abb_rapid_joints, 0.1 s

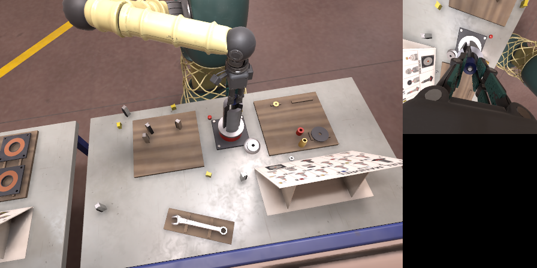R joints 137 34 66 105 -52 -86 -24, 644 -75 286, 0 0 -100, -100 8 0, 24. Torso joints 508. Base. Camera 1122 -253 993, -45 4 -89, 22 97 -6
MoveAbsJ [137.2,33.6,65.7,104.7,-52.0,-86.3,-24.3], vmax, fine, tool0;
g_MoveTo 23.7;
Set_torso [507.9];
Set_base [0.0,0.0,0.0];

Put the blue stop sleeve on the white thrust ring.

MoveAbsJ [136.8,33.7,65.0,105.8,-52.6,-84.9,-24.0], vmax, fine, tool0;
g_MoveTo 20.0;
